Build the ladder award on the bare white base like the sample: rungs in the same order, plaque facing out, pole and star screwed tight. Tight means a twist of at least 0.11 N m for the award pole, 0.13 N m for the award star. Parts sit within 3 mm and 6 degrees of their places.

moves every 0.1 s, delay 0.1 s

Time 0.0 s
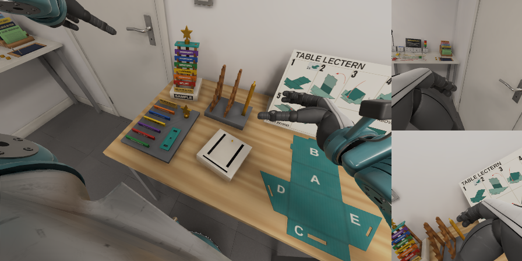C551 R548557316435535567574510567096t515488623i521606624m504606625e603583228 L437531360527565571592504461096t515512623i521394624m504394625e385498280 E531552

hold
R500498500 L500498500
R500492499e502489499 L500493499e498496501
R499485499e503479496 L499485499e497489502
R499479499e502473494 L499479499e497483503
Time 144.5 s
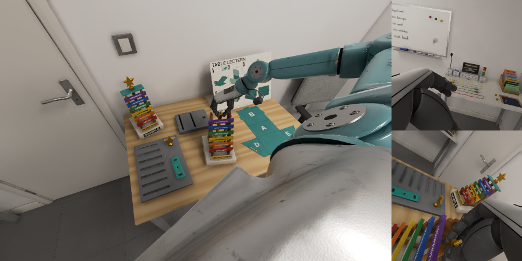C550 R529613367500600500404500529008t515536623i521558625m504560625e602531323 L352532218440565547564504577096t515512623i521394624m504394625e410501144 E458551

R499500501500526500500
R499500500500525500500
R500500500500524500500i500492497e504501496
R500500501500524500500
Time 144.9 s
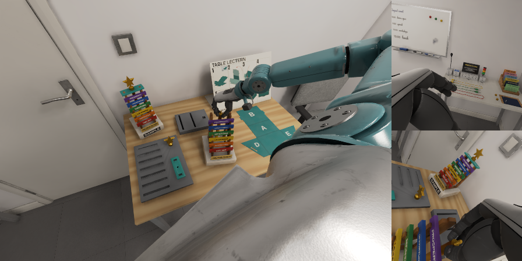C550 R529613367500600500421500562008t515536623i521557625m504559625e603529321 L352532218440565547564504577096t515512623i521394624m504394625e410501144 E458551

R500500501500528500500t502510498i500493498m501496499e501511500
R500500501500536500500t501507498i499495498m500497499
R499500501501543500500i499494498
R499500502501550500500t502509497i499493497m500496498
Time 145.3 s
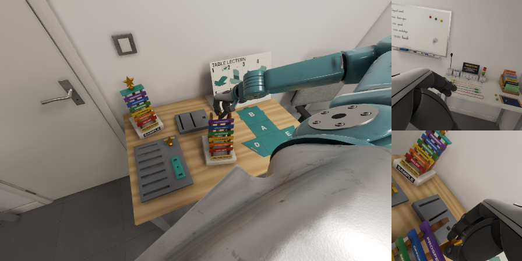C550 R528613367500600500461500592008t515536624i521558625m504560625e601534323 L352532218440564547564504577096t515512623i521394624m504394625e410500144 E458551

R500500502500554501500t502511496i499492497
R500500502500555501500m501496498
R501500502500555500500t502512496e462529526
R501499502500556499500
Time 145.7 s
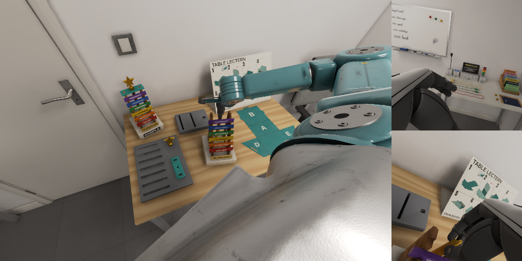C550 R528613368498600500538500592008t515535624i521557625m504559624e589546333 L352532218440565547564504577096t515512623i521394624m504394625e410500144 E458551

R501499502499555499500
R501499501499547499500
R501499500500537499500t501509497i500494498m500497499e475509510
R501499500500523499500t501504499i500498499m500499499
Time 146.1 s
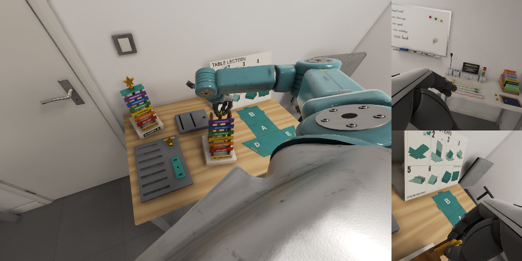C550 R528612368500600500588500547008t515535624i521557625m504559625e575554340 L352532218440565547564504577096t515512623i521394624m504394625e410500144 E458551

R501499500500508500500t500499500i500501500m500501500
R500499500500489500500t500499500m500501500
R500500499500473500500t500498500i500502500m500502500
R500500499500460500500
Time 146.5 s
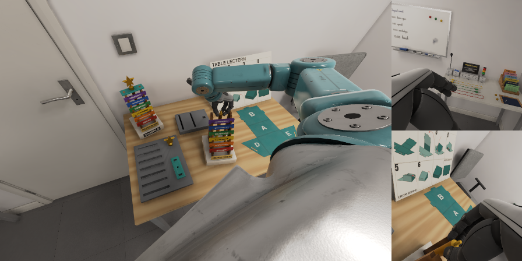C550 R528612368500600500583500556012t515533624i521559625m504561625e577552340 L352532218440565547564504577096t515512623i521394624m504394625e410500144 E458551

R500500499500450500500
R500500498500446500500
R500500498500445500500
R501500498500444500500
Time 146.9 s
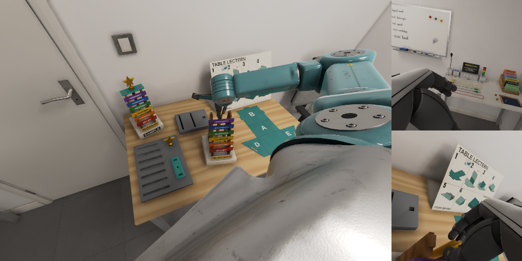C550 R528612368500600500521500598014t515532624i521560625m504562625e592544332 L352532218440565547564504577096t515512623i521394624m504394625e410500144 E458551

R501500498500445500500
R501500498499448501500
R501501499499451501500
R501500500500458501500
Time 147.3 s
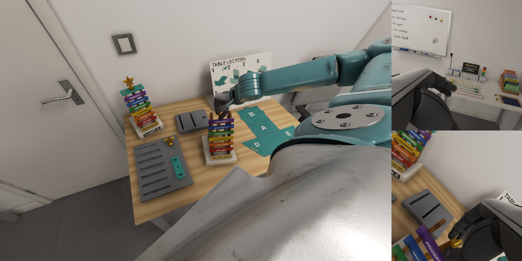C550 R528612367501600500447501585014t515532624i521561625m504562625e603533322 L352532218440564547564504577096t515512623i521394624m504394625e410500144 E458551

R501499500500468501500
R501499501500474501500i499500500e499489500
R501500501500475500500
R501500501500475500500
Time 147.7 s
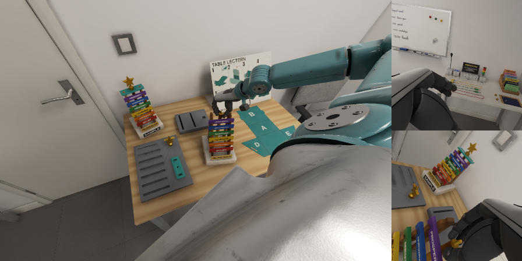C550 R529612367500600500416500555014t515532624i520561625m504562625e603529322 L352532218440564547564504577096t515512623i521394624m504394625e410500144 E458551

R500500501500475500500i500499500
R501500500500474500500
R500500499500473500500
R500500499500472501500
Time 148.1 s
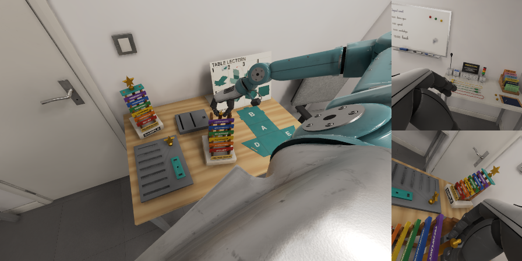C550 R529612367500600500402500520014t515532624i520561625m504562625e601532323 L352532218440565547564504577096t515512623i521394624m504394625e410500144 E458551

R500500500500470501500i501498499
R500500500500469500500i501498500m500499501
R500500500500479500500t500503501i501501501m500496501
R500500500500494500500
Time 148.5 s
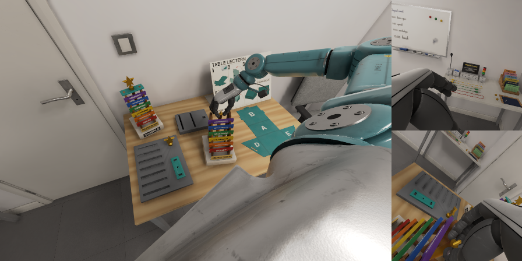C550 R529612367499600500402499481013t515533624i521560625m504561626e598538327 L352532218440565547564504577096t515512623i521394624m504394625e410500144 E458551

R500500500501511500500t501501500i500499500m500500499
R500500500501524499500t501505498i499495498m500499499
R500500499500529499500t501511496i499491497m500497498
R500500500500529500500t501512496i499491497
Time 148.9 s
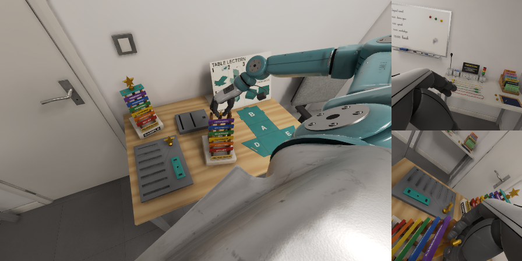C550 R529612367501600500400501508009t515535624i521559625m504560625e600534324 L352532218440564547564504577096t515512623i521394624m504394625e410500144 E458551

R500500500500528501500t502512496i500491497m500495498
R500500500500527501500
R499500500500526500500
R499500500499524500500
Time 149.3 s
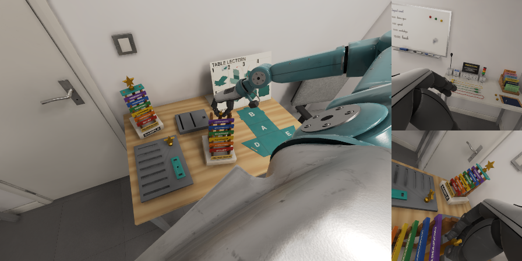C550 R529612367500600500411500546008t515536624i522558625m504559625e602529322 L352532218440565547564504577096t515512623i521394624m504394625e410500144 E458551

R499500500499524500500
R499500500500524500500e504507497
R499500500500527500500
R499500501500535500500e500515503
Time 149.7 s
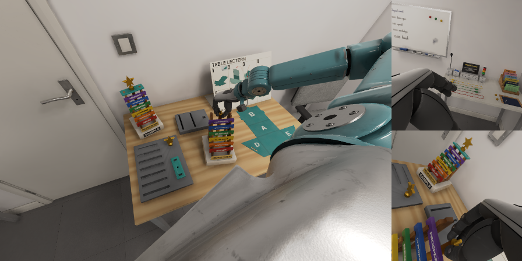C550 R528612367500600500433500575008t514536624i522557625m504559625e603530321 L352532218440565547564504577096t515512623i521394624m504394625e410500144 E458551

R499500501500543500500
R499499502501550500500
R499499502501554500500
R500499502500555500500
